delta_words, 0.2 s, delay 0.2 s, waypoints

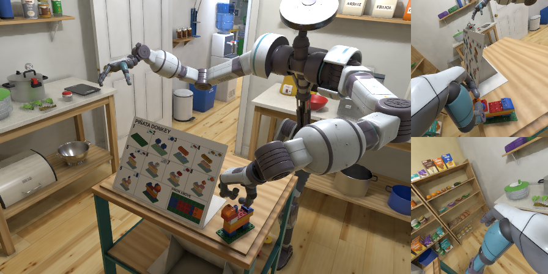R -441 482 1520, 7 59 -80, -100 0 -9, 119, tips 21 -14 152, 30 130 154, 6 130 155. L 132 615 763, 8 99 9, 82 -1 -57, 4, tips 24 -41 133, 27 -76 135, 9 -55 86. Base. Camera 1628, 3 45 89, 100 -6 0

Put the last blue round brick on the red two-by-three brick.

R down 1 tipaway 0t500500500i500500500m500500500 L right 31 up 5 away 65 tipaway 1 cw 10 open 1t500500500i500500500m500501506 B500500500
